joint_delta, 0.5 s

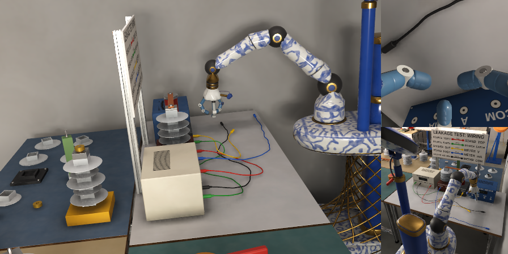R joints -1 38 0 80 -9 56 -39, 623 -29 99, 9 -14 -99, 72 70 -3, 33, tips 0 -25 133, 21 12 133, -21 12 133. Torso joints 468. Base. Camera 403 2007 787, 15 -93 -34, -99 -13 -9

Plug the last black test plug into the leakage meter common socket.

R623586483403605563547499t500500500i500500500m500500500 B500500500
